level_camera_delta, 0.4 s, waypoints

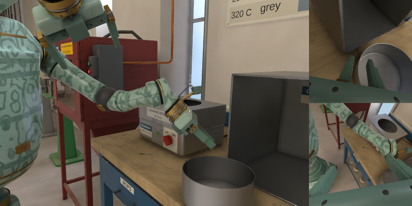R -139 -17 503, 8 61 79, 90 -38 20, 110. L 163 235 644, 73 67 -11, -14 -1 -99, 28. Camera 358, 0 18 98, 100 0 0

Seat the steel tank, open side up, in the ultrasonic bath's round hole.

R500500500 L511538499500500500500
